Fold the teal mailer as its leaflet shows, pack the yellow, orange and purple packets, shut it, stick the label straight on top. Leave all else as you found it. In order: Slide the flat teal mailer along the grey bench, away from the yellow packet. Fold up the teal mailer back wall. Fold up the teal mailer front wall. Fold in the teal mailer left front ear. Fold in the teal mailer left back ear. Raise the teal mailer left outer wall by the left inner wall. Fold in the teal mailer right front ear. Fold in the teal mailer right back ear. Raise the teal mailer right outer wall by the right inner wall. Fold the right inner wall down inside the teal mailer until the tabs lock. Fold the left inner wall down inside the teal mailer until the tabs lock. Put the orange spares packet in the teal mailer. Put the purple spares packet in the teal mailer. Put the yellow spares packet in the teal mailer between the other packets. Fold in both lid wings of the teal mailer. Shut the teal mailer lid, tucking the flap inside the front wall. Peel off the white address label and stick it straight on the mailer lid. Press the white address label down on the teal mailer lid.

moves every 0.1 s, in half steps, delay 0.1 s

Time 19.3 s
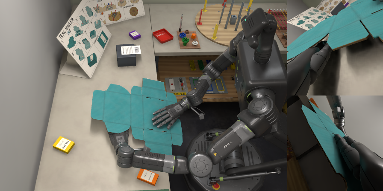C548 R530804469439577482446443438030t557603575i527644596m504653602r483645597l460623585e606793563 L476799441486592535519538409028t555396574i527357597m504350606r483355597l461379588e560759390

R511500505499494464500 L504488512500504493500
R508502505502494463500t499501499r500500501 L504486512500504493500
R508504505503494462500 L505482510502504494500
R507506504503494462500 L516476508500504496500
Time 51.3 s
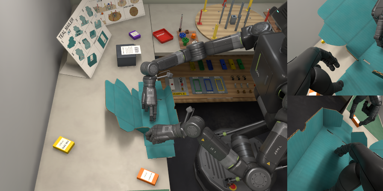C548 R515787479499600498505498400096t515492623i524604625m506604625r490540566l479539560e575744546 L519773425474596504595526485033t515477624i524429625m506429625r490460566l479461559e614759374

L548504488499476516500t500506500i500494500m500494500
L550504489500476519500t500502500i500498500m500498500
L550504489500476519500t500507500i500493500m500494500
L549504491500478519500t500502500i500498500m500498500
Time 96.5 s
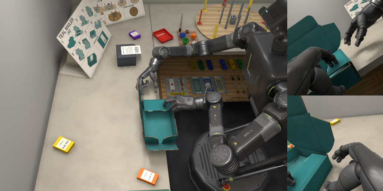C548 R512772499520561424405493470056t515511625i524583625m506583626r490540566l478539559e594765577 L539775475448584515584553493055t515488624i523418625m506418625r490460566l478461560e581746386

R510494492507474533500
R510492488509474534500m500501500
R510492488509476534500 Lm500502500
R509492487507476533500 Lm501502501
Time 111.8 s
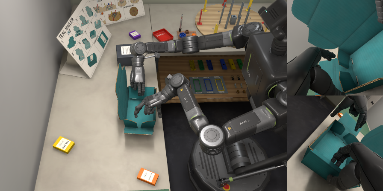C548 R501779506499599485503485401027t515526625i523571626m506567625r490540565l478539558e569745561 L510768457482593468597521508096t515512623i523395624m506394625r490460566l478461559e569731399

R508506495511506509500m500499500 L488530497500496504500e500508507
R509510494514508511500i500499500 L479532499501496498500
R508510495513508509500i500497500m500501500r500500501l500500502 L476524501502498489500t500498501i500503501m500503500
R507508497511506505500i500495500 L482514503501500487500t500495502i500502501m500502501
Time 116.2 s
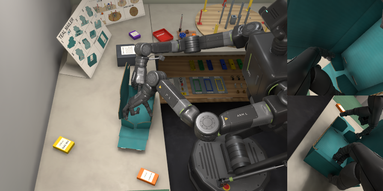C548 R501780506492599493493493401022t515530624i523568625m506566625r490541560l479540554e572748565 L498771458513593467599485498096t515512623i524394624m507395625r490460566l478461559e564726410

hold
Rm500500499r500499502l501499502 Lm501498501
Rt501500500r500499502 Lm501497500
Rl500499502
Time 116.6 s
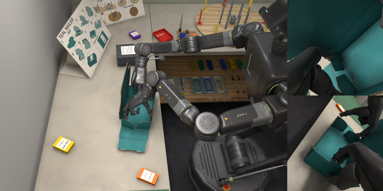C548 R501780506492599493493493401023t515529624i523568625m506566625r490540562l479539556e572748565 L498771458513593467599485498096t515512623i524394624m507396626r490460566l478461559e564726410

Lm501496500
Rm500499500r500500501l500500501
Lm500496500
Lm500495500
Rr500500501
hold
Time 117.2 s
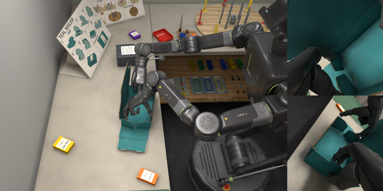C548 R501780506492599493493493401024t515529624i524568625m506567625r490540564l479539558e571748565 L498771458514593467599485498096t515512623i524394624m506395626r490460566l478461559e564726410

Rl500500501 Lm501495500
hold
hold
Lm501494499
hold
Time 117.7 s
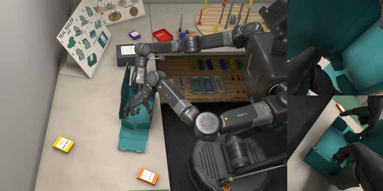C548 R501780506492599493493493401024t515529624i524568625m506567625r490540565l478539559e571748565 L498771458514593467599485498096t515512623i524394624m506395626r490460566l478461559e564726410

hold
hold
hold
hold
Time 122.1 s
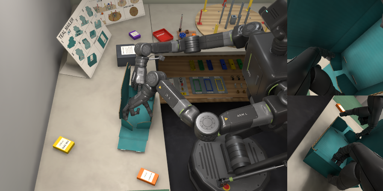C548 R501780506492599493492493401024t515528624i524569625m506567625r490540565l478539559e572748565 L498771458514593467599485499096t515512623i524394624m506394626r490460566l478461559e564726410

hold
hold
hold
Lm503497501
hold
hold
hold
hold
hold
hold
Lm502496499
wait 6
L510508492501508503500e504500479
L516508486503514509500
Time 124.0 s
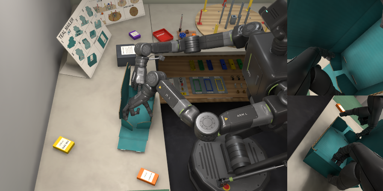C548 R501780506492599493493493401025t515528624i524569625m506567625r490540565l478539559e572748565 L499771458512593466599486497096t515512623i524394624m506393625r490460566l478461559e564725409

L517512485504514517500m503497500
Rt500503499i500498500m500497499 L515514488506508520500t500499501i500501501m502501501
R502498501t501516495i499492498m500492497r500500499l501500499 L509512494505504515500m501503501
R503500502t503530489i498485496m499485494r500500497l501500497 L502506497t500497501i500503501m500507501
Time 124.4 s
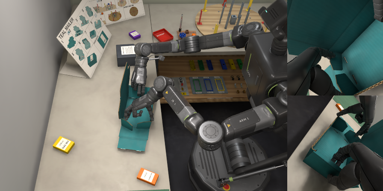C548 R501780506492599493493493401021t515530624i524567625m506565625r490540565l479539559e572748565 L500773456498595469599499490096t514513622i524395625m509391625r490460566l478461559e567728400

R502502504497500501500t504538482i498481493m499481491 L498504499499500502500m499506500
Rt504531485i498483494r500500497 L497502501t502495502i500501500m498503500
R503500502497500501500t504529485i498481493m500482492r500500497l500501498 L497500501501500503500t501495502i500499500m498500500
R503500502l500501498 L497498501t501490502i500501500m499501500r500500499l500500499
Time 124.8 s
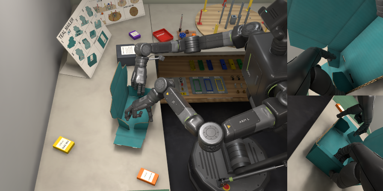C548 R501780506492599492492491401009t516539622i523564624m506562624r490540561l479539555e572748565 L499774456497595468599500490095t515509624i523401626m507396626r490460566l478461559e567728401

R503500502497498501500r500500497l500501498 Lt501486502i500502500m499504500r500500497l501500497
R503500502t502529485r500501497l500501498 Lt501481502i500505501m500508501
Lt501484502i500503501m500507501r500500497l501499497
Lt501512498i501492498m500498500r500500502l500500502
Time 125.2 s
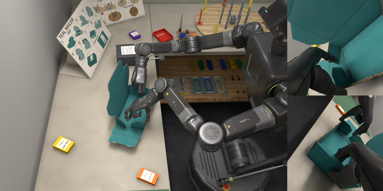C548 R501781507492599490493490401009t518538622i524564624m508560624r491541557l479541553e573749566 L499774456497595469599500490071t514492627i523408628m506403626r490460563l479461556e567729401

Rt500529485r499501499l500501498 Lt501520496r500500502l500500502
L501498498t501521495m500496499
Lt500507498r500500501l500500502
Rr500501499 Lt500499501
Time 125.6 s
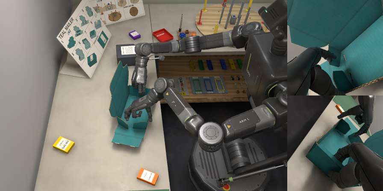C548 R501781507492599490493490401009t518538622i524563624m508560624r490542557l478542551e573749566 L499774456497595469599500490096t515512623i524399626m506399625r490460565l479461559e567729401

Ll500500501
hold
hold
L506486499502492504500t500503499i500496499m500495500
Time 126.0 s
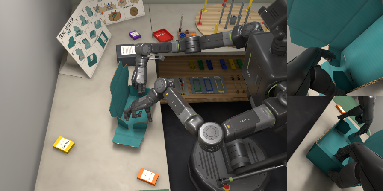C548 R501781507492599490493490401009t518538622i524563624m508560624r490542556l478542551e573749566 L499774456497595469599500490094t515508624i524399626m506399625r490460566l479461560e567729401

L508474498506482506500t500504499
L514468500507478507500
R500498500 L520472499507480507500
R500498500500492500500 L527478498507480507500
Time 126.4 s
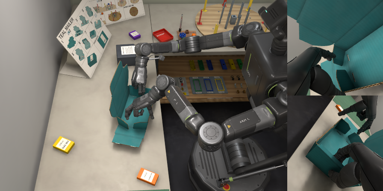C548 R501781507492599490493490401009t517538622i524563624m508560624r490542556l478542551e573749566 L501769456496596472600505503096t515512623i524396625m506394625r490460566l479461560e567728401

R500498500500486500500 L531486496507478504500
R500498500500482500500 L535494497507478504500
R499498502500480500500 L535498497506478506500
R499498502500480500500 L535500497506480506500e502508497
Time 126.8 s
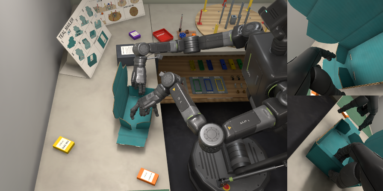C548 R501781507493599490504490401009t518538622i524563624m508560624r490542556l478542551e570747563 L507767456496597477598509518096t515512623i524396625m506394625r490460566l479461560e568730400

R499498502500480500500t500528486m497483491r500501500 L533500497506480506500e503506499
R499498502500480500500 L521500497
R499498502500482500500 L510500499502494501500
R501498498500488500500 L503500499
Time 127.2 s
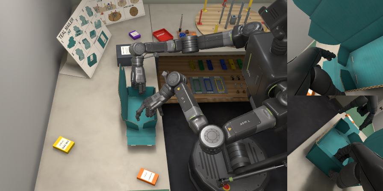C548 R500781508495599488518490402008t516538622i524563624m507560624r490543556l478542551e567743559 L512767455495598479596511527096t515512623i524396625m506394625r490460566l479461560e569731399

hold
hold
hold
L497498493501502498500t500499500i500501500
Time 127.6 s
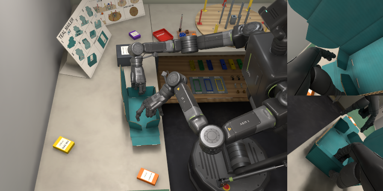C548 R500781508495599489520490403008t516538622i524563624m507560624r490543556l478542551e567743559 L512768455495598479595511528096t515512623i524396625m506394625r490460566l479461560e569731400

L493498486t500492502i500504501m500504500r500499499l500500499
L490498482499502497500t500495501i500502500m500502500r500499500l501500500
L492498483499502497500t500494501i500501499m500505500
L492496483502504497500i500498499m500505500r500500501
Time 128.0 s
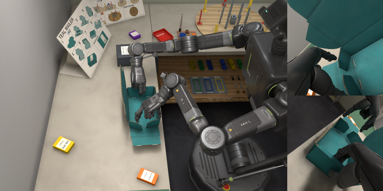C548 R500781508495599489520490403008t516538622i524563624m507560624r490543556l478542551e567743559 L510768453497598479596509526091t515506624i523403627m506397625r490459566l479461559e569731398

L490498482502504497500t500495500
L490498482t500497500m500505500
L489498484499502497500t500496500i501499498m500505500
L491502485499502497500t500497500i501494498m500505500
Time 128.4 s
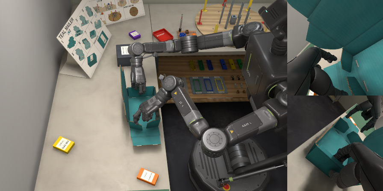C548 R500781508495599489520490403008t516538622i524563624m507560624r490543556l478542551e567743559 L507768449499598480597506524082t515501625i523404627m506404625r490460566l479461560e570730395

L491512485500502496500t500494501i500496499m500502500
L491538487502502497500t500479500i499505501m500509499r500500498l500500498
L491556496502504497500t500497500i500505500m500504500r500501500l499500500
L494546517499506497500i500508499r500500501
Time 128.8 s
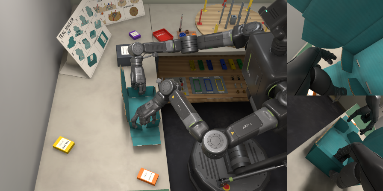C548 R500781508495599489520490403008t516538622i524562624m507560624r490543556l478542551e567743559 L505775447501598481597503523063t515487625i523406627m506411625r490460565l479461559e571733394

L497518538500510500500t500504499i500500499m500501500r500500501l500500501e490504527
L499502549500510500500t500494500i500498501m500505500r500500497l501500497e487496532
L500500552500508500500t501487499i500500501m500507499
L497502553500506500500t501493500i500501500m500504500r500500497
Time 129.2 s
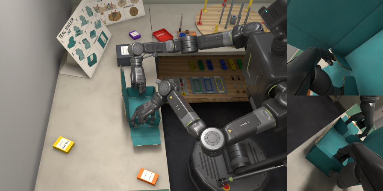C548 R500781508495599489520490402008t516538622i524562624m507560624r490543556l478542551e567743559 L504777456501598480599503517062t515487625i523405627m506415625r490460564l479461557e569733400

L498500548t501500500m500499500r500500497l501499498
L499500531t500506500i501500499r500500497l501499498
Lt500507500i501499499m500497500l500500498
Lt500506500m500497500r500499499l500499499
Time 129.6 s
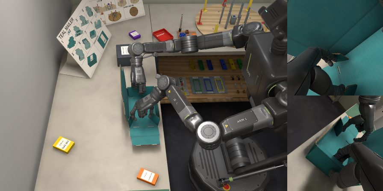C548 R500781508495599489520490402008t516538622i524562624m507560624r490543556l478542551e567743559 L504778462500598480599503515061t515488624i523408626m506414625r490460561l479460555e568734406

Rt501527487m498483490 Lt500505500i501498499
Lt500504500r500499501l500500501
L503496495t500504500i500498500m500499500
L507492467i500499500r500500502l501501502
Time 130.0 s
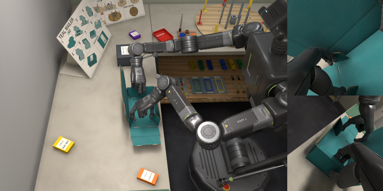C548 R500781508495599489520490403008t515538622i524562624m503560624r490543556l478542551e567743559 L504778462500598480599503515067t515492625i524407625m506412625r490459561l479460555e568734406

L510486440t500504500i500501500m500498500r500500502l500501503
L512476441t500505500m500497501r500501503l500502503
L513468468500498500500t500505500m500496501r500501503l500501502e504482472
L512462489t500505500i500498500m500496500r500500502l500500502
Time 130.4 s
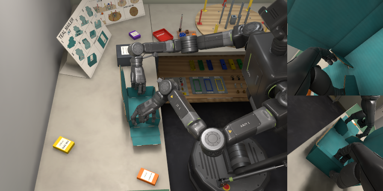C548 R500781507495599489520490403008t515538622i524562624m503560624r490543556l478542551e567743559 L506774453500598480599503516073t514497625i524408625m506409626r491460564l479462558e570732397

L513462499500498500500r500500502
L513470501499498502500t501505500i500496500m500496500
L516480505500498504500m500497500
L518490509500498504500t500505500i500495500m500495500
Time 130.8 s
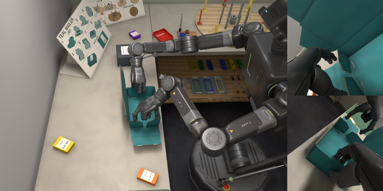C548 R500781508495599489520490403008t515538622i524562624m503560624r490543556l478542551e567743559 L508768453499598480598504517083t515502625i524405625m506405626r491460566l479461560e570730396

L520494513500498504500t500503500
Ri497482492 L519496515498496506500t500504500i500495500m500495500
L519496515500496507500
L517498514500498507500t500504499i500496500m500495500
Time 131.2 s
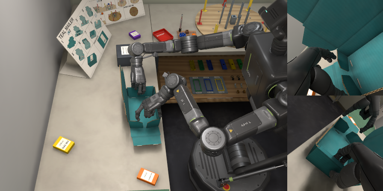C548 R500781508495599489520490403008t514538622i522562624m503560624r490543556l478542551e567743559 L511768456495598480598509519093t515507624i524398625m506399625r491460566l479461560e569731397

L519498512500498504500
L512498508
hold
L503498499499500502500
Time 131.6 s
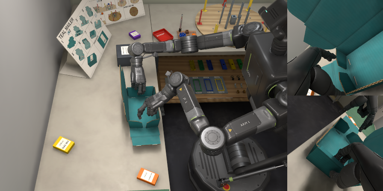C548 R500781508495599489520490403008t514538622i522562624m503560624r490543556l478542551e567743559 L513768457494598479597511520096t515510624i524398626m506396625r491460566l479461560e569732398

hold
hold
hold
Rt501520492i499486495m502487493 L499508497498498506500t500501500i500497499m500499500
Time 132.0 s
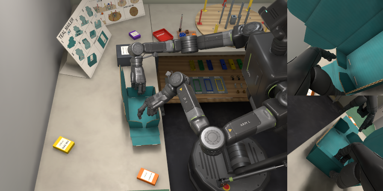C548 R500781508495599489520490403008t514538622i522562624m503560624r490543556l478542551e567743558 L514768457493597479597511520096t515510624i524398626m506396625r491460566l479461560e569732398

Rt500514495i499488496m503489495 L498520496498496511500
Rt499511496i500490496m502491495 L493524496499496509500t500502500i500496499m500498500
Rt499509497i500491497m501493496 L488522497t500499500i500499500m500500499
Rt499508498i500493498m500494497 L489520498502500494500m500501500
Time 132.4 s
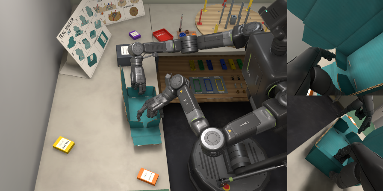C548 R500781508495599489520490402010t515536623i523562624m506560624r490543556l478542551e567743559 L512772457489597478596516522096t514513623i524395625m506395625r491460566l479461560e570734399

Rt499508498i499494498m500495498 L494518498502500489500t501499500i500502501m500502500
Rt499509497 L497512501503500492500t501497501m500502500e498496503
Rt499511497i499491497m500493497 L499508502t501495502i500501500m500503500
L499502502i500502500m500503500
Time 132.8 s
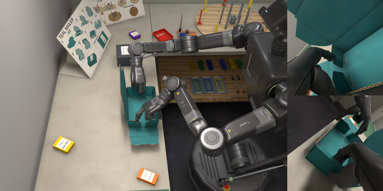C548 R500781508495599489520490402011t515535623i523562624m506560624r490543556l478542551e567743559 L511775457494598479597511522096t514511623i523398625m506397625r491460566l479461560e570734399

L499504502501502498500m500503500
L499504502t501493502i500501501
Rt499510497m499495498 L499504502t501484503i500505502m500506501r499499498l500499498
Ri499493498 Lt502486503r500500497l501500497
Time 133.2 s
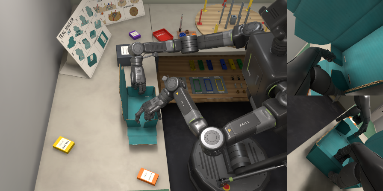C548 R500781508495599489520490402010t515535624i523562624m507559624r490543556l478542551e567743559 L511776457495598480597510521090t513506625i523400626m506401625r490460566l478461559e570734400

Rt498509497 Lt502494501i500502500m500502500l501500497
Rt499513496i499491497m500494498l500500501 Lt503499500r500500497l500500498
Rt500525489i498485494m500488494r500499501 Li500499499m500499500
Rt502534483i497480491m499484491 Lt502498500i500498499
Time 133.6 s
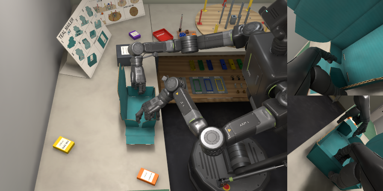C548 R500781508495599489520490402009t516536623i523561624m507558624r490543556l478542551e567743559 L510776457495598480597510521079t514499626i523406628m506404625r490460562l479461556e570734400

Lr500499499
Ri497480491r499501499 L503498499t501498500i500497499m500501500r500499499l501499499
Rm499484491l501500499 Lt500497501i500498499m500502500r500499498l501499498
Li500498499r500500497
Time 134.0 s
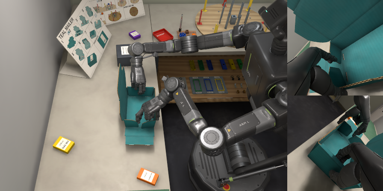C548 R500781508495599489520490402006t515538622i521561624m504558623r490543556l478542551e567743559 L510776457494598480597510521076t515497626i523408628m506404626r490459561l479460555e570735400

Rt503530485i499479491 Lt501500500i501496498m500501500r500500497l500500498
Lt500510498i501491497m500496500r500501503l500501502
Lt500510498i501491497
Li501492497
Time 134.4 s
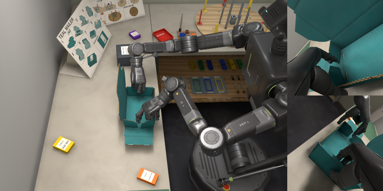C548 R500781508495599489520490403006t513538622i519561624m500557623r489543556l478542551e567743558 L510776457494598480597510521084t515503625i523406628m506402626r490460562l479460556e570735400

Lr500500502l500500502
Rt503524489i501483493m505487493 L503494499t500500499i500493498r500500504l500500503
Rt501508497i501495498m502496498 L504476498499504494500i500496498
Rt500499500i500501500m499500500 L502458497498508489500t500502500i500495498m500498500
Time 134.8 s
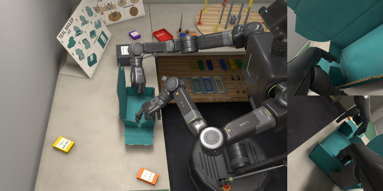C548 R500781508495599489520490403007t514538623i520561624m504558624r489543556l478542551e567743558 L511775457496598479597509521088t515505624i523403627m506401626r490460566l478461559e570734400

Rm497500500 L494458494498510492500
L484472495498510496500t500503500i500494498m500497499
Rm499499499 L477486495500508500500t500502499i500493498m500497499
Rt500499500i501500500m500500499r500499502l500499501 L473492497500508500500t500503499i501492498m500496500
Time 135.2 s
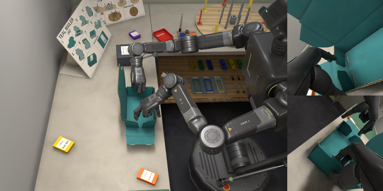C548 R500781508495599489520490403011t513535623i519563624m501559624r489543556l478542551e567743558 L508769456498598478599505514093t515508624i523402627m506398625r490460566l478461559e569730399

Rt502498501i504503501m503501500r501497510l501497509 L471498498500508496500t500504499i501492498m500496500
Rt502502500i504501500m506501501r501497509l501498508 L469502499501506491500
Rt502509498i502497499m505498500r500499504l501499504 L479506499500504488500
Rt501513496i500494498m502495498r500500497l500500498 L491508499500502488500
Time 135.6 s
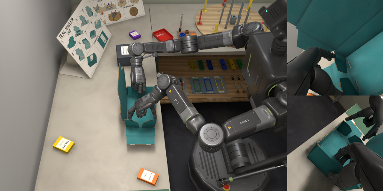C548 R500781508495599489520490403014t515534624i523565625m505561625r490540564l479539558e567743559 L502770456503598479599499510096t515512623i524396625m506394625r490460566l478461559e568729401

Rt501510497i499495499r500500497 L500508500501500487500
Rt501507498r500500497l501500498 L504508500501500487500
Rt501504499i500498499m500498499r500500497l501501498 L510508499500502486500
Rt501502500i500499500m500498500l501501498 L512508500499502487500
